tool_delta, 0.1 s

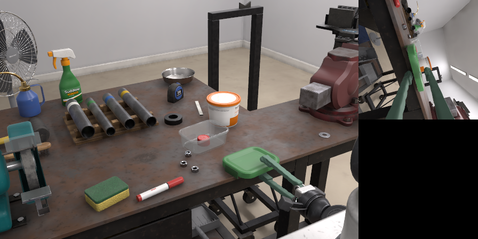R 213 578 854, -44 0 90, 7 -100 3, 36. Camera 593, -2 44 90, 100 4 0

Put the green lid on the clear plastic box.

R500500498
